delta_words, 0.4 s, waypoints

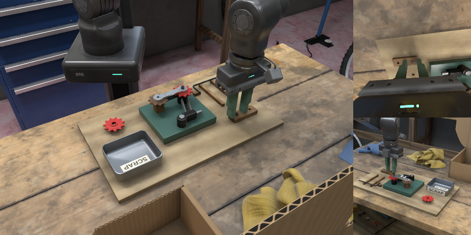R 139 453 556, 0 100 0, -87 0 -50, 26. Camera 491, 0 65 76, 100 0 0

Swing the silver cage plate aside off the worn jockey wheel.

R left 10 up 50 away 2 ccw 14
